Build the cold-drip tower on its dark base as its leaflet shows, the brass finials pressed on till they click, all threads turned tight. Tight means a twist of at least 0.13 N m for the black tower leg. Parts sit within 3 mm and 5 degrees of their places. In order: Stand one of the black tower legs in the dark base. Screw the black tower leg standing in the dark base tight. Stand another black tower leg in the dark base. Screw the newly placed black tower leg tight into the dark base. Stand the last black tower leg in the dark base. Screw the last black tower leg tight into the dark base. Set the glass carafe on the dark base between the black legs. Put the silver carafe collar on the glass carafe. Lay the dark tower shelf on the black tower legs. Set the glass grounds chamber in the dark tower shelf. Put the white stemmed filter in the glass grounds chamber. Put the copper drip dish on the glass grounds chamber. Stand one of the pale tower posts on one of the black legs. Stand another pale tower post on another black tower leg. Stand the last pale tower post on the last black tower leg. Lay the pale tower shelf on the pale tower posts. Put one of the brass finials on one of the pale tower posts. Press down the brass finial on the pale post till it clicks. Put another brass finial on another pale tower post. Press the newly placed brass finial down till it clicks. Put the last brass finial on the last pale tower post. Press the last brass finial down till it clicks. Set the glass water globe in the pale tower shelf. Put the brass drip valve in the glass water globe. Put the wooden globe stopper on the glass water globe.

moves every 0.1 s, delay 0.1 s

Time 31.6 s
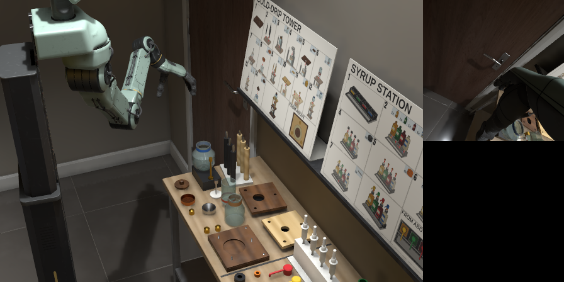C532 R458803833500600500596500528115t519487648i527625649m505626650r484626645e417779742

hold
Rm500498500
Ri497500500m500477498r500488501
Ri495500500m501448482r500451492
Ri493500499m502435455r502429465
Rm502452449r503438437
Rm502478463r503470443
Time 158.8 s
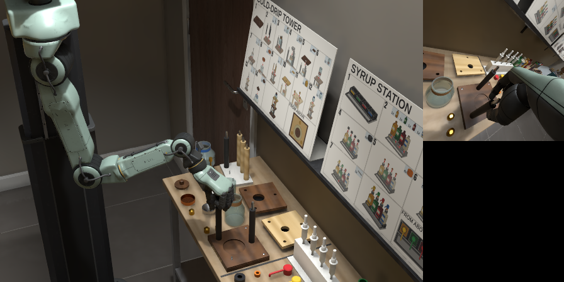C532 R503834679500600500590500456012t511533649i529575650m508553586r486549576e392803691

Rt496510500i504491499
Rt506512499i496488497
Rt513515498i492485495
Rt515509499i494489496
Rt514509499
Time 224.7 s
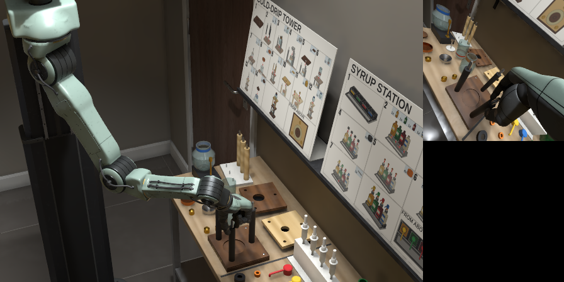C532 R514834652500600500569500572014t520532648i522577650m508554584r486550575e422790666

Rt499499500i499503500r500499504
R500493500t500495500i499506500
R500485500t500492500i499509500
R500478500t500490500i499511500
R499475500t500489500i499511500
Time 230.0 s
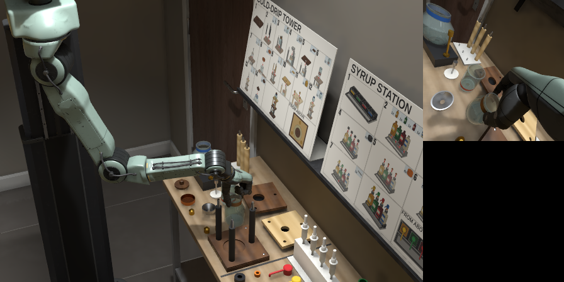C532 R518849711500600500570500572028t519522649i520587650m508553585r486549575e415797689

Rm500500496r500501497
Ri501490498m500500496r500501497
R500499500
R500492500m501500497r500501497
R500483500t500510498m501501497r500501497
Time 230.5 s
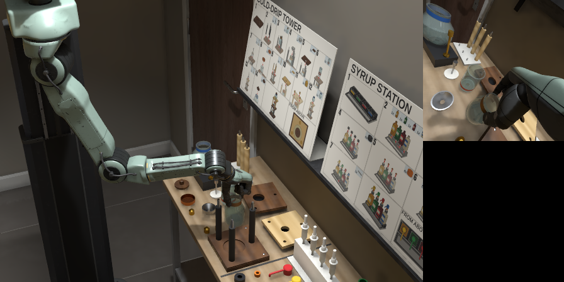C532 R518849711500600500570500572029t520522649i520586650m508553579r486550571e415797689

R502472500500503500500
R504465499500507500500m500501498r500501498
R506460495500512500500
R505460489500516500500
R503464482500517500500
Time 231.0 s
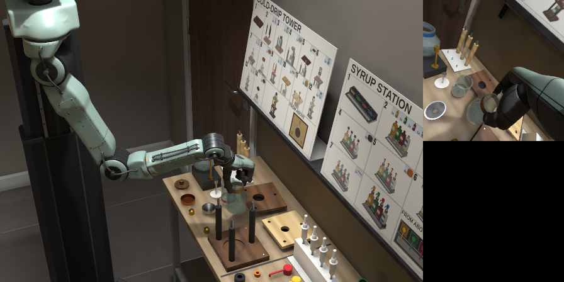C532 R520831709501600500579500561029t519522648i520586650m508554576r486551567e416796690

R501470477500517501500
R499476474500517501500
R498482472500517500500
R497488471500517500500
R496493470500517500500
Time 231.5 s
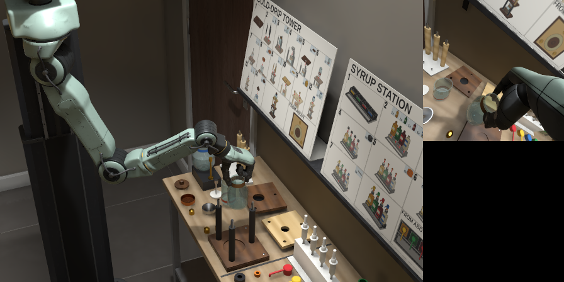C532 R520818696501600500595499532029t519522648i520586650m508554576r486551567e415796688

R495499469499517500500
R496504470499517500500
R496510471499517500500
R496516473500517500500
R496524474500517500500
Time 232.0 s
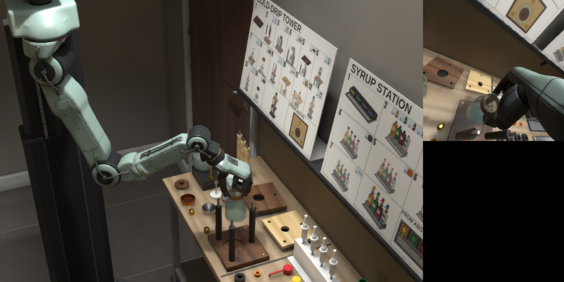C532 R518820679500600500600500499029t519522648i520586650m508554576r486551567e410798686

R496530477499516500500
R497532483499512500500
R498530490499508500500
R499523495499504500500
R500515499
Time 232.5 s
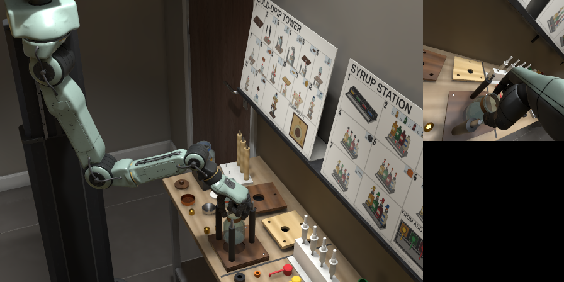C532 R516836669500600500597500476029t519522648i520586650m508554576r486551567e404800686

R500507500
hold
hold
hold
hold
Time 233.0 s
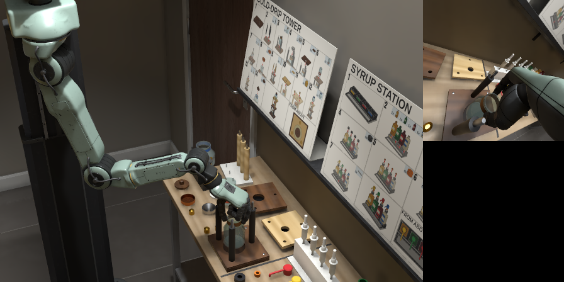C532 R516839669500600500597500476029t519522648i520586650m508554576r486551567e403801686

hold
hold
R500501500
R500503500
R500505501
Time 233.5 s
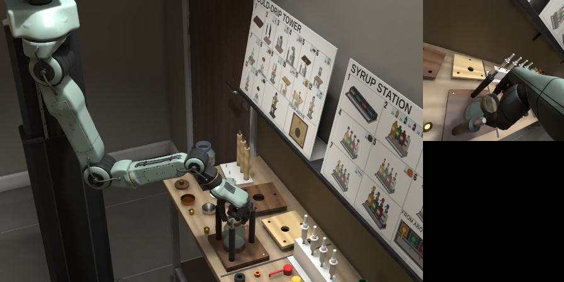C532 R516839669500600500597500476029t519522648i520586650m508554576r486551567e403801686

R500505501
R499505500
R499505500
R500505500
R500505500
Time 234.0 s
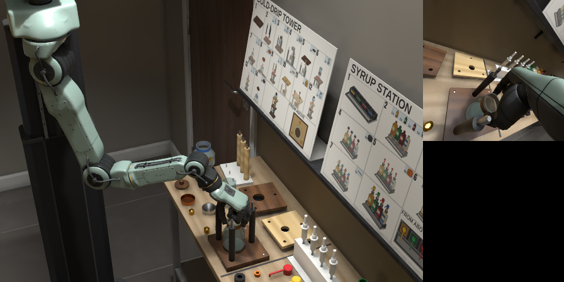C532 R516842669500600500597500476029t519522648i520586650m508554576r486551567e402801686

R500505500
R500505499
R500504498
R499503498
hold
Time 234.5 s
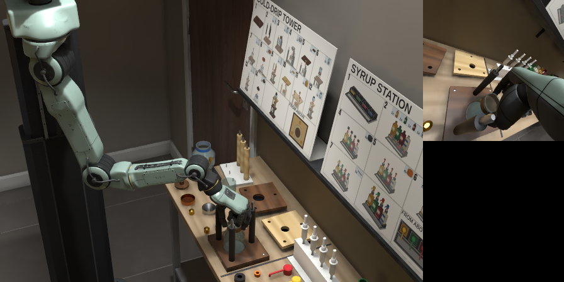C532 R516845669500600500597500476029t519522648i520586650m508554576r486551567e402801686

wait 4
Rt500505499i500495499
Rt500499500i500499500
Ri500501500
hold
R500500500t500499500i500501500
Ri500501500
Rt500495500i500505500m500500501r500500501
Ri500506500m500499506r500498506
Rt500497500m500498509r500499506
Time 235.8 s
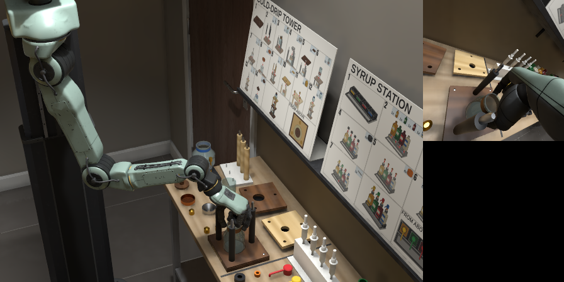C532 R516845669500600500597500476036t519518648i519591650m508554576r486551568e402801686

Rt501500500m500498509r500499506
Rt501501500m499500507r500499506
Rm499501505r500499506
Rr500499505
Rm500500502
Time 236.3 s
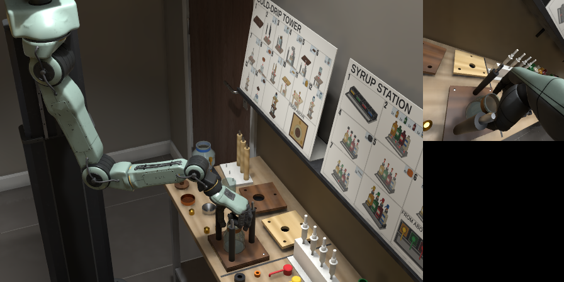C532 R516845669500600500597500476038t520517648i519594650m508553588r486549578e402801686

hold
R500495500t500497500i500504500
R500487500t500496500
R500480500i500504500
R500476500
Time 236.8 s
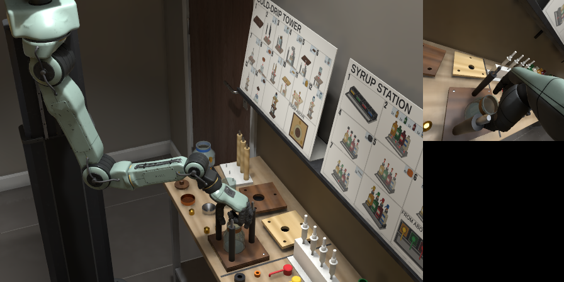C532 R516841669501600500597499476042t520514648i519598650m508552590r486549580e402801686

R498471499
R494464496500499500500
R490460497500498500500
R486461502500499501500
R483470512500502501500
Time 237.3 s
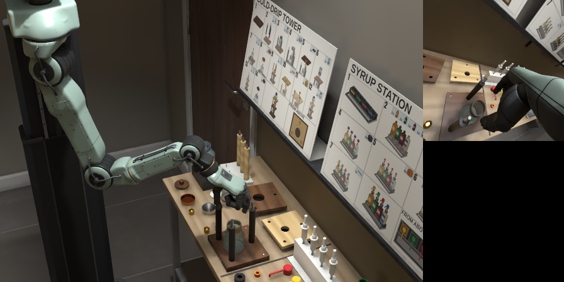C532 R513823668501600499597499478043t520513648i519599650m508552590r486549580e404800685

R482484524500506501500
R482498535500508501500
R483510543500510501500
R485518546501511501500
R486523546501511500500
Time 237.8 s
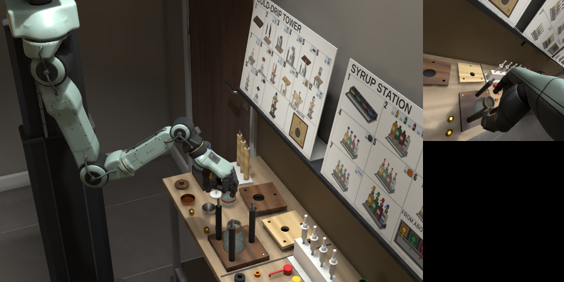C532 R503820685501600499593499464043t520513648i519599650m508552590r486549580e398802691

R488527544500510500500
R490529543500509500500
R491530542501508500500
R491532541501508501500
R492534538501508501500
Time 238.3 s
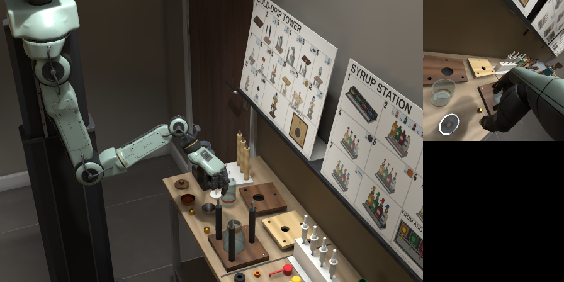C532 R497835709501600499585499447043t520513648i519599650m508552590r486549580e390803696

R493537534501507500500
R494537528500505500500
R496534519500503500500
R498527510
R499519504
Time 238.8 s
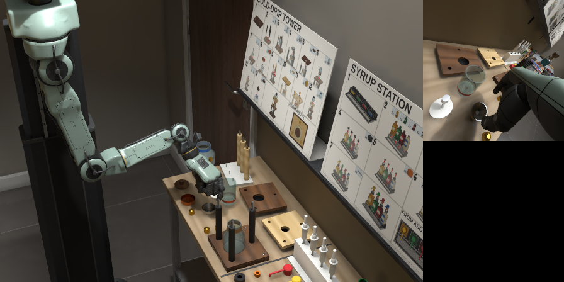C532 R494855724500600499579499439043t520513648i519599650m508552590r486549580e391803700

R499511501501500500500
hold
R500501500
R500500500
hold
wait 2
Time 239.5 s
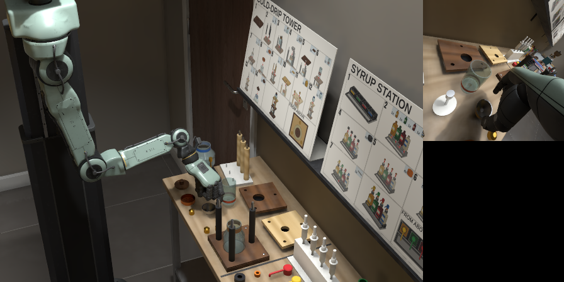C532 R494859725500600500579500439043t520513648i519599650m508552590r486549580e391803700

hold
R500507500
R500515499
R500519499
R500520500
R500517500
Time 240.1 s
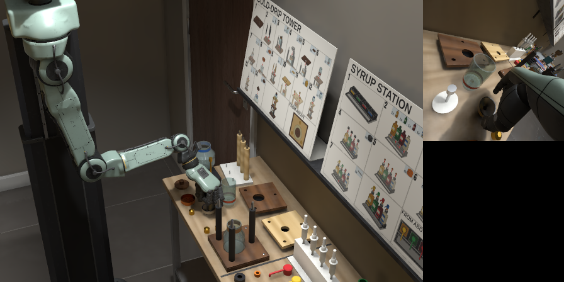C532 R494866725500600500579500439043t520513648i519599650m508552590r486549580e391803700

R499512500
R499506500
R500502500
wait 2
Rt500503500i500498500
Rt500506500i500495500
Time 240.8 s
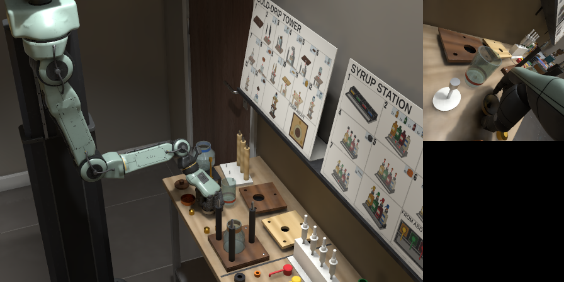C532 R494870725500600500579500439043t520513648i519599650m508552590r486549580e391803700

hold
Rt500505500i500495500
Rt500504500i500495500
Ri500495500
Rt500503500i500495500
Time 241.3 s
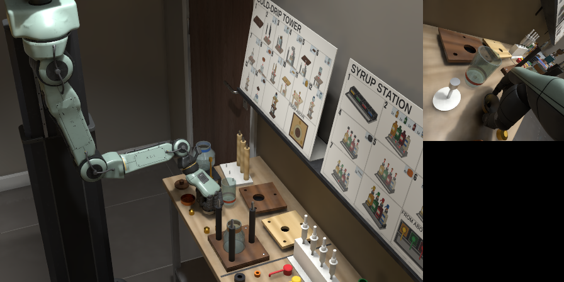C532 R494870725500600500579500439033t520520648i519592650m508552590r486549580e391803700

Rt500503500i500495500
Rt500499500i500499500
Rt500504500i500495499m500500499r500500499
Rt500508499i501492498m500500496r500500496
Rt501510499i501490499
Rm500500496r500500496
Rt501511499i501490499m500500496r500500497
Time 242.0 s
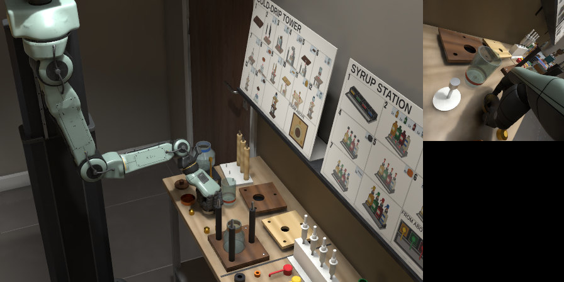C532 R494870725500600500579500439030t520521648i520588650m508552586r486549577e391803700

Rm500500496r500500497
Rm500500496r500500497
Rm500500496r500501497
R500499500
R500492500m500500497r500501497
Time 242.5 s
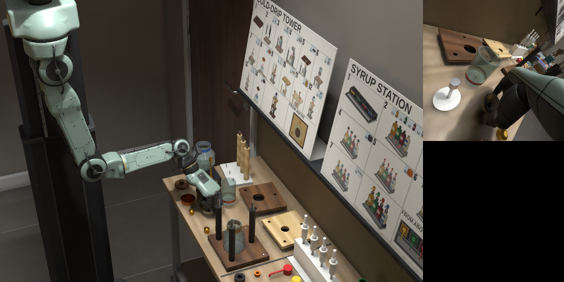C532 R494870725500600500579500439029t520522649i519589650m508552580r486549572e391803700

R500483499m500501497r500501497
R502474498500499500500
R504467495500497500500
R509461489500494500500m500501499r500501499
R514458482500492500500
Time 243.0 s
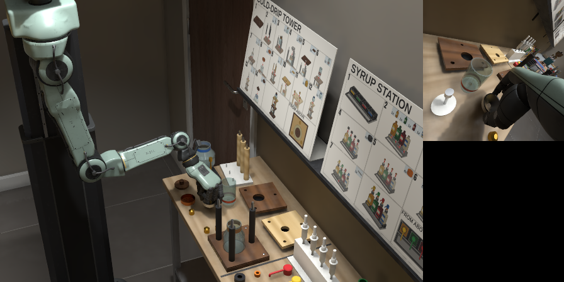C532 R495859724501600500580500440030t520522649i519589650m508553576r486550568e391803699

R517458477500490500500
R518461474500489500500
R519464471500489500500
R520466469499490500500
R520467467499491500500
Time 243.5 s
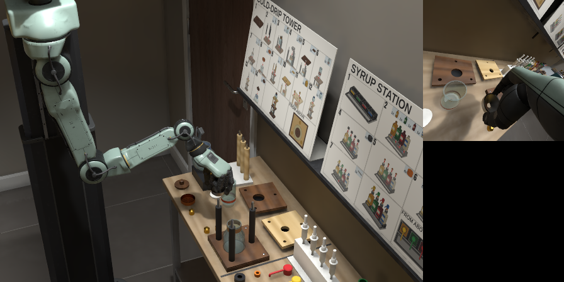C532 R504837711501600501590500457030t520522649i519589650m508554576r486551568e394803697

R519469465500491500500
R518472462500492500500
R517474460499494500500
R515476459499496500500
R512479459500497500500
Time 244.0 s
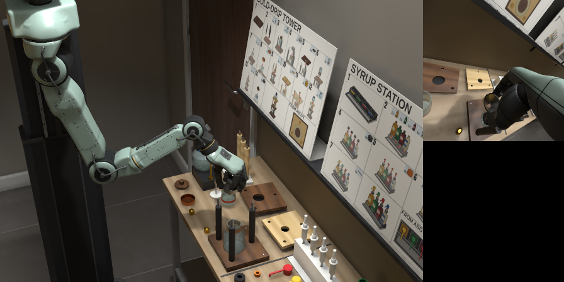C532 R514821690500600500596500472030t520522649i519589650m508554576r486551568e406800692

R507484462
R502490467
R499500476499501499500
R496511484
R496526492500500500500
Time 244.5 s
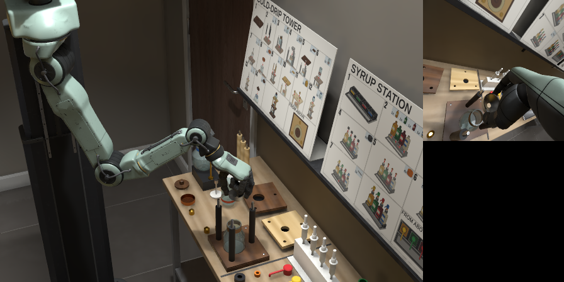C532 R518814671501600500597499474030t520522649i519589650m508554576r486551568e412798686

R497536497500499500500
R498537499
R499532500
R499523501
R499515501
